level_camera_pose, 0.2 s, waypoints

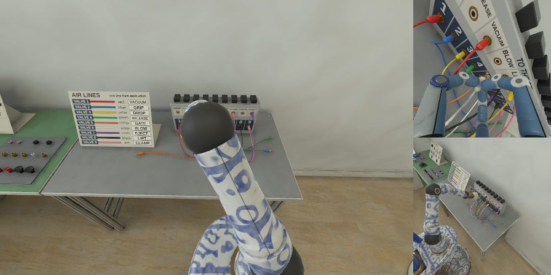R -3 588 647, 1 64 77, 87 -38 30, 7, tips 0 -14 132, 6 4 129, -11 8 133. Base. Head 0 48. Camera 1595, 0 74 67, 100 0 0
R499647412501564577587462530007t500500500i500500500m500500500 B500500500 E500500

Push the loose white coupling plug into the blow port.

R499646416503565576588462529000t500507495i497498499m509494493
